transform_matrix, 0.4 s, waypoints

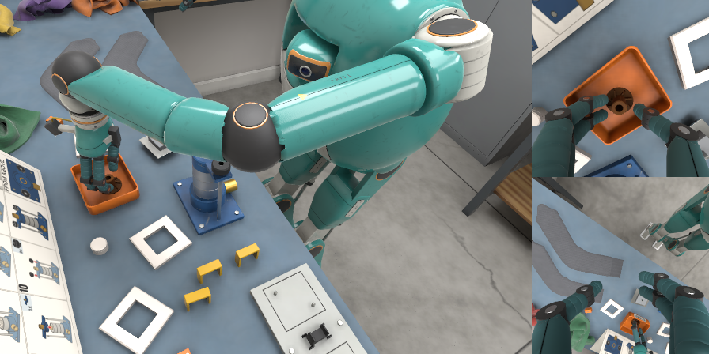R 327 -272 253, 0 0 -100, -63 77 0, 50, tips 0 -34 145, 12 33 146, -12 33 147. L 557 -9 36, 1 0 -100, -54 -84 0, 34, tips 0 27 145, 12 -25 146, -12 -25 146. Base. Camera 560 542 629, -38 -55 -75, -88 45 12
right matrix: -0.774 -0.633 -0.002 0.327 -0.633 0.774 -0.004 -0.272 0.004 -0.002 -1.000 0.253; gripper: 0.050; thumb: 0.000 -0.034 0.145; index: 0.012 0.033 0.146; middle: -0.012 0.033 0.147
left matrix: 0.840 -0.543 0.006 0.557 -0.543 -0.840 -0.001 -0.009 0.005 -0.003 -1.000 0.036; gripper: 0.034; thumb: 0.000 0.027 0.145; index: 0.012 -0.025 0.146; middle: -0.012 -0.025 0.146
base: 0.000 0.000 0.000

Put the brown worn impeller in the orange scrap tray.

right matrix: -0.767 -0.642 0.002 0.327 -0.642 0.767 -0.003 -0.272 0.001 -0.004 -1.000 0.253; thumb: 0.000 -0.033 0.145; middle: -0.012 0.034 0.147
left matrix: 0.840 -0.543 0.006 0.546 -0.543 -0.840 0.000 -0.010 0.005 -0.003 -1.000 0.101; gripper: 0.049; thumb: 0.000 0.034 0.145; index: 0.012 -0.033 0.146; middle: -0.012 -0.033 0.146
